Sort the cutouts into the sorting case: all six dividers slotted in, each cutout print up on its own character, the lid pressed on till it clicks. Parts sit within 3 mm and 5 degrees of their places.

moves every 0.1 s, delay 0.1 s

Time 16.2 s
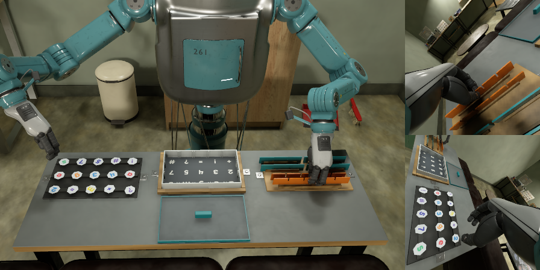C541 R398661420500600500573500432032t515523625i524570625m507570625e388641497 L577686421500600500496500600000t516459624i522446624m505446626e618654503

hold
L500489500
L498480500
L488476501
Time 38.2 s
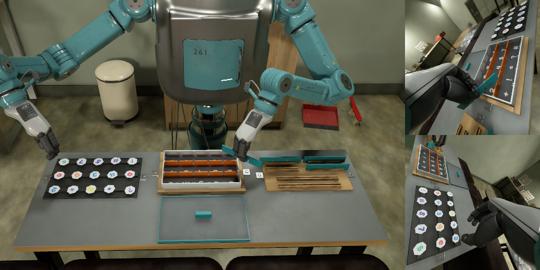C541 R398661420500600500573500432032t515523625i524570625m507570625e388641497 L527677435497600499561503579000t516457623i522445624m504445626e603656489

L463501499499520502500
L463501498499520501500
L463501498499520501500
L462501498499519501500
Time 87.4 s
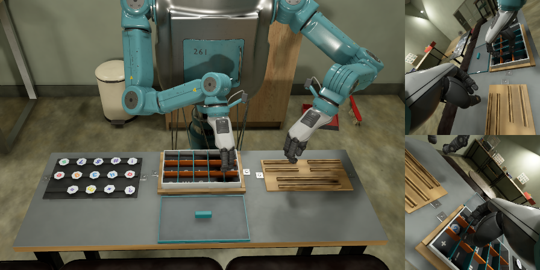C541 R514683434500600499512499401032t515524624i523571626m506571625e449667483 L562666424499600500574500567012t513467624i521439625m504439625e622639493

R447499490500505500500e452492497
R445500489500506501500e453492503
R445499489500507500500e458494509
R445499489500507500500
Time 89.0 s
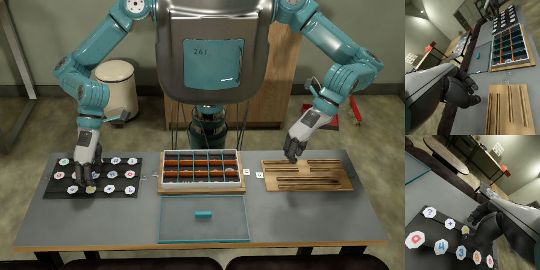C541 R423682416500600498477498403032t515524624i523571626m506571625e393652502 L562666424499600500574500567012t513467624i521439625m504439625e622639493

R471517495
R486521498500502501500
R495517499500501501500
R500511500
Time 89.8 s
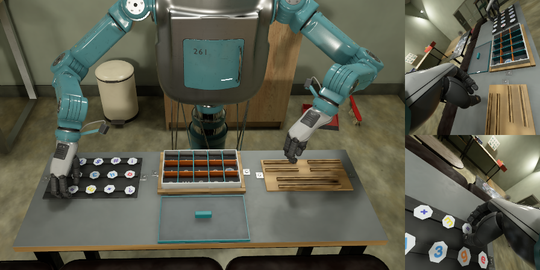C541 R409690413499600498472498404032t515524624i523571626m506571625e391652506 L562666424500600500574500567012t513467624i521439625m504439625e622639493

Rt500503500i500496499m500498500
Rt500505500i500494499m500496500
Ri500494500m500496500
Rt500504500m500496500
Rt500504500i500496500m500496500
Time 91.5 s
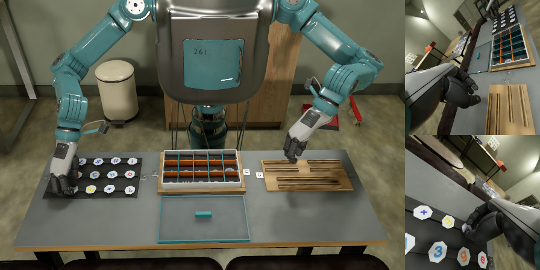C541 R409690413499600498472498404010t515536623i524560624m506562624e390652506 L562666424500600500574500567012t513467624i521439625m504439625e622639493

Rt501507498i499497499
Rt501508497i499496498m500495498
R500500500t501509497
R500497500
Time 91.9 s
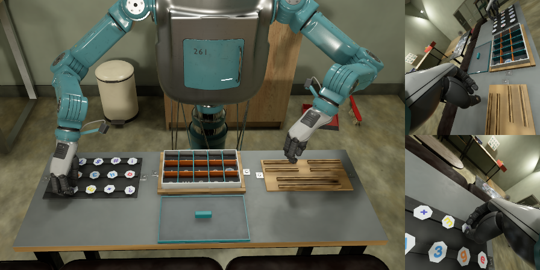C541 R409690413499600498472498404009t515536623i523560624m506561624e390652506 L562666424500600500574500567012t513467624i521439625m504439625e622639493

R500495500
R501489500500499500500
R503482501500496500500
R514481505500494500500
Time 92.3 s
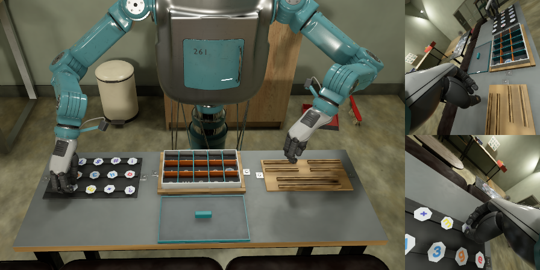C541 R410687413499600498473498404009t515536623i523560624m506561624e390651506 L562666424500600500574500567012t513467624i521439625m504439625e622639493

R529488510500492500500
R543495515500491500500
R550499517500490500500
R553500519501489500500
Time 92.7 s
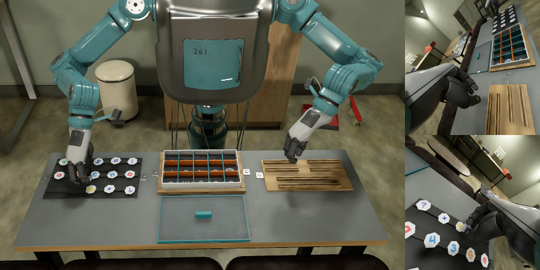C541 R423682418499600497484497401009t515536623i523560624m506561624e390651505 L562666424500600500574500567012t513467624i521439625m504439625e622639493

R553500519501489500500
R554500519500490499500
R554501519500490499500
R554501519501489500500
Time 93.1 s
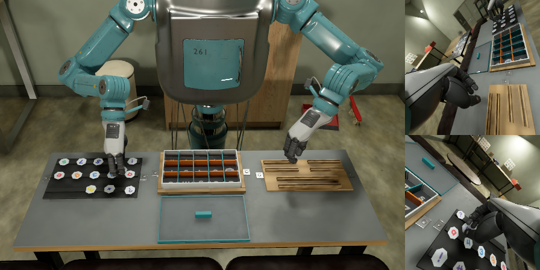C541 R446682426500600497500497400009t515536623i523560624m506561624e396656503 L562666424500600500574500567012t513467624i521439625m504439625e622639493

R553501518501489500500
R553500518500489500500
R554500519500489499500
R554500519500490499500e529511485
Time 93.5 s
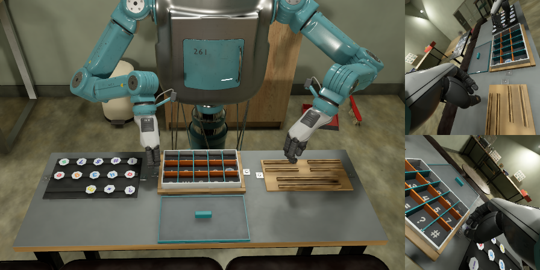C541 R468683434500600498515498401009t515536623i523560624m506561624e406662498 L562666424500600500574500567012t513467624i521439625m504439625e622639493

R553500519500490500500
R548501517501490500500
R542502515501492500500
R532504511500495500500
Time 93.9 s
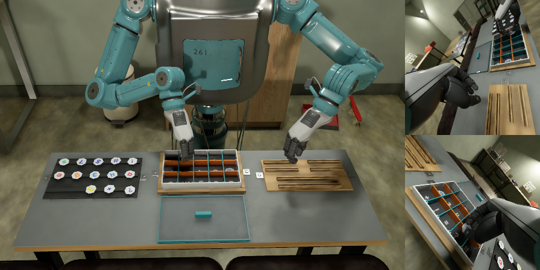C541 R489683442500600498529498404009t515536623i523560624m506561624e419667492 L562666424500600500574500567012t513467624i521439625m504439625e622639493

R523506508
R513505505500499499500
hold
R501501501
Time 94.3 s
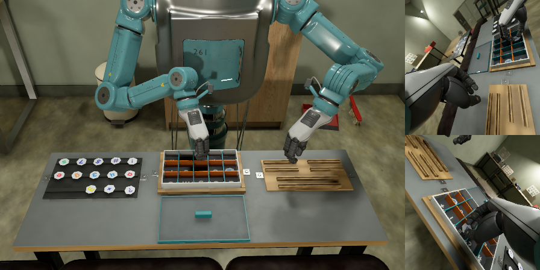C541 R498685445501600498532498405009t515536623i523560624m506561624e427669490 L562666424500600500574500567012t513467624i521439625m504439625e622639493

hold
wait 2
Rt501505498i500499500m500499499
Rt500495500i500505500m500505500
Rt500488501i500510501m500509501
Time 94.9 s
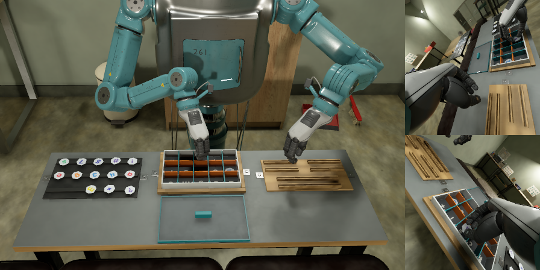C541 R498685445501600498532498405010t516536623i523560624m507562624e427669491 L562666424500600500574500567012t513467624i521439625m504439625e622639493

Rt499486502i500510501m500509501
Rt499490501m500505501
hold
Rt500499500
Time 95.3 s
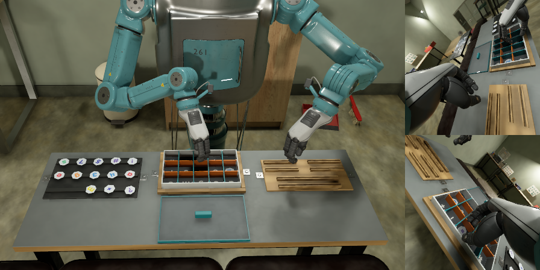C541 R498685445501600498532498405032t515523624i523570625m507570625e427669491 L562666424500600500574500567012t513467624i521439625m504439625e622639493

R499499499
R491496496500502500500
R482494493500505500500
R472494489500507500500
R464496485500508500500
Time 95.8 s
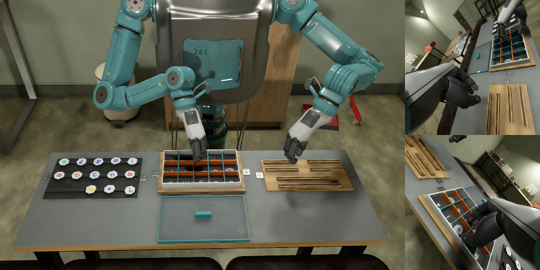C541 R494683443501600498529498404032t515523624i523571625m507570625e425668491 L562666424500600500574500567012t513467624i521439625m504439625e622639493

R457498482500509500500
R453499481500510500500e470489508
R451500480500510501500
R450500480500511501500
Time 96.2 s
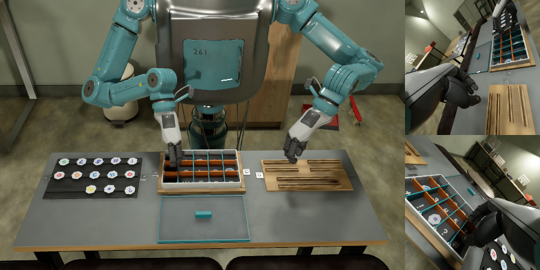C541 R477682436501600498517498401032t515523624i523571625m507570625e414665494 L562666424499600500574500567012t513467624i521439625m504439625e622639493

R450500480500511500500
R451499480500511500500
R451499480500511500500
R451499480500511500500
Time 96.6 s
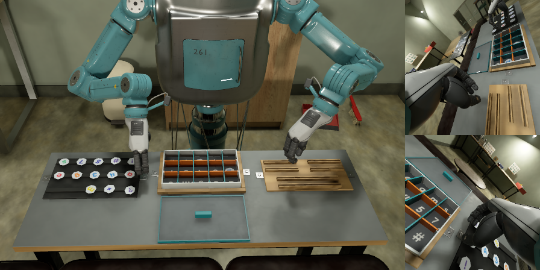C541 R456682428500600499501499400032t515523624i523571625m507570625e404661498 L562666424499600500574500567012t513467624i521439625m504439625e622639493

R451500480500511501500
R451500480500510501500
R453501481500510500500
R458504483500510500500e490490503
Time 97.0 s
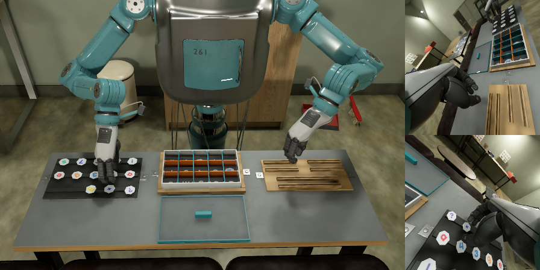C541 R435682419500600499486499401032t515523624i523571625m507570625e397656500 L562666424499600500574500567012t513467624i521439625m504439625e622639493

R471513488499507501500
R485519493
R495520498500501500500
R498514500
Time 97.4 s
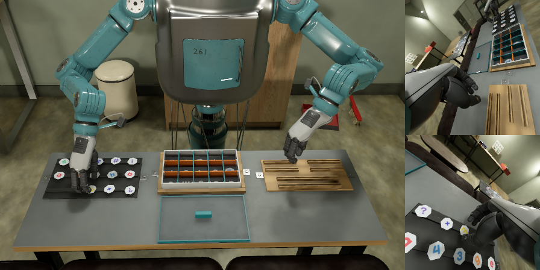C541 R423687414500600499476499403032t515523624i523571625m507570625e395654502 L562666424500600500574500567012t513467624i521439625m504439625e622639493

R500507500
hold
R501500500
hold
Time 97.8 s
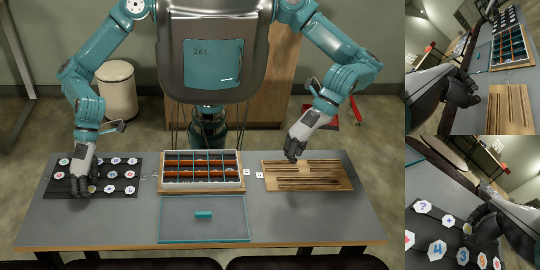C541 R422690414500600499476499403032t515523624i523571625m507570625e395655502 L562666424500600500574500567012t513467624i521439625m504439625e622639493

hold
Rt500505500i500495500m500495500
hold
Ri500495500m500495500
Rt500504500i500495500m500495500
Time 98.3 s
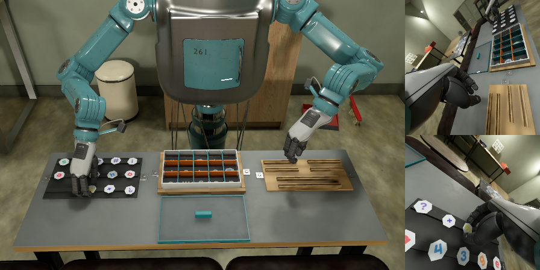C541 R422690414500600499476499403024t515527624i523566625m507566625e395655503 L562666424500600500574500567012t513467624i521439625m504439625e622639493

Rt500504500i500495500m500495500
Rt500499500i500495500m500497500
Rt501504499i500499499m500498499
Rt501506498i500500499
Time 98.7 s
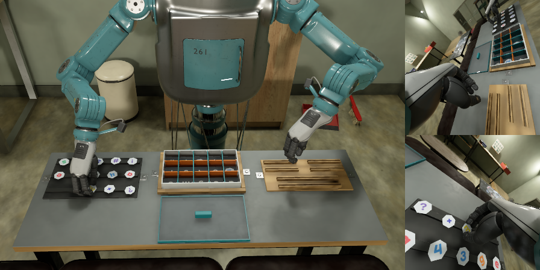C541 R422690414500600499476499403019t515528624i524562626m507562626e395655502 L562666424500600500574500567012t513467624i521439625m504439625e622639493

Rt501509498i500499499m500497499
Rt500506499i500497500
hold
Rt500503499m500497499
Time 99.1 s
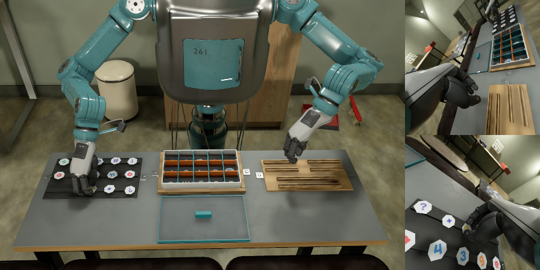C541 R422690414500600499476499403012t516534623i524561625m507561625e395655502 L562666424500600500574500567012t513467624i521439625m504439625e622639493

Rt500505499i499498499
hold
Rt500507498i499498499m499496498
Ri500498499
R500501500t501508497i500497499
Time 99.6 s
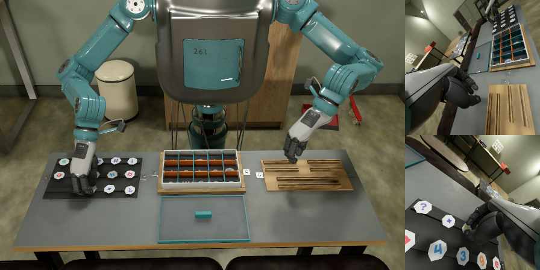C541 R422690414500600499476499403010t515534623i523559624m506560625e395655502 L562666424500600500574500567012t513467624i521439625m504439625e622639493

R500499500t501509497m500495498
R500497500t501510497i499496499
R500493500500499500500
R501485500500496500500
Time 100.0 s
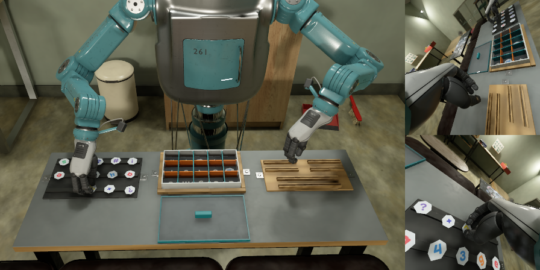C541 R422689414500600499476499403010t515534623i523559624m506560625e395655502 L562666424500600500574500567012t513467624i521439625m504439625e622639493

R506480500499493500500
R520484502499490500500
R535492504500487500500
R547497506500485500500
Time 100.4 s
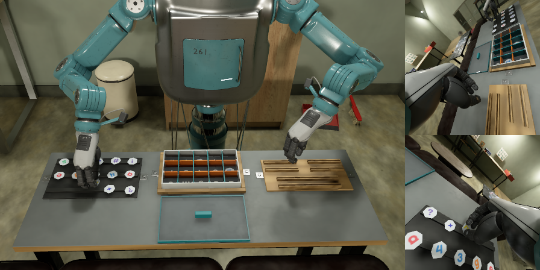C541 R428683415500600498487498401010t515535623i523559624m506560625e394653501 L562666424500600500574500567012t513467624i521439625m504439625e622639493

R553499506500484500500
R554501507500484500500
R554501507500484500500
R554501507500484500500
